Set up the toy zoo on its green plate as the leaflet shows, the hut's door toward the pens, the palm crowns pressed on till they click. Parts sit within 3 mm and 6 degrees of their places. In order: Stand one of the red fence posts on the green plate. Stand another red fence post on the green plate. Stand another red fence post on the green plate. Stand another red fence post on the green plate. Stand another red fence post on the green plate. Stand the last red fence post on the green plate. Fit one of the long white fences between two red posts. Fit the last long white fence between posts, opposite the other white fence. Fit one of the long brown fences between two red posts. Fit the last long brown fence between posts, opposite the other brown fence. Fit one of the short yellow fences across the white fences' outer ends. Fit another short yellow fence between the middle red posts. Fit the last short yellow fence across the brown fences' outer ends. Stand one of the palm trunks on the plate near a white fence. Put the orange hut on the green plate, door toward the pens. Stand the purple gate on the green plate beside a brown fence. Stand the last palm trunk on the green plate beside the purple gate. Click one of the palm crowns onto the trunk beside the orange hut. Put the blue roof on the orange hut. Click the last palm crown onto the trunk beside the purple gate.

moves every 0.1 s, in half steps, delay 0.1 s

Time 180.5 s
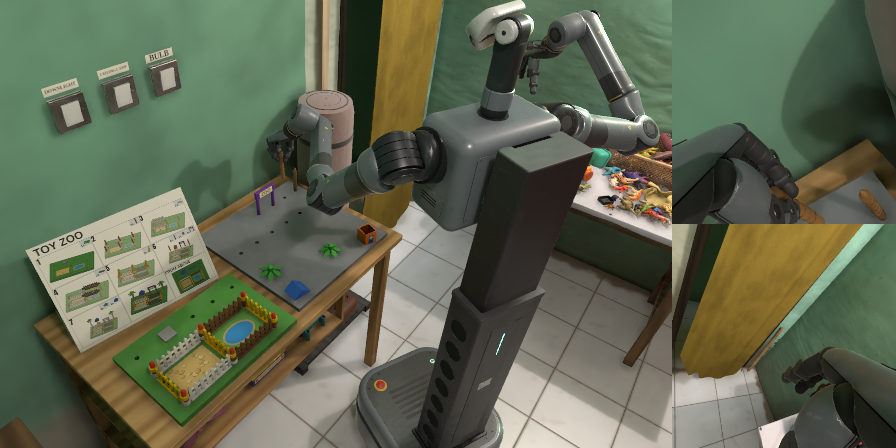C539 R653654619500600500492500600096t517487622i529606623m506607625r482607621e705657543 L457722611500600501585501447003t517463623i524445624m506441625r487458557e496692512

L456486404498492500500
L454498398498490500500
L454502398498490500500e486514419
L456502400498492500500e488510419
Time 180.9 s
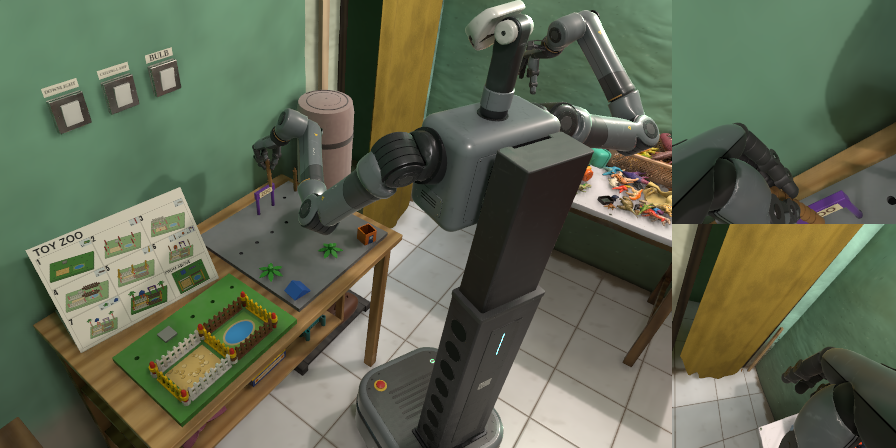C539 R653654619500600500492500600096t517487622i529606623m506607625r482607621e705657543 L447721589500600501588501453003t517463623i524445624m506441625r487458557e493696495

L456500400500492500500e491508422
L454500400500492500500
L454500400498490500500
L456502400498490500500
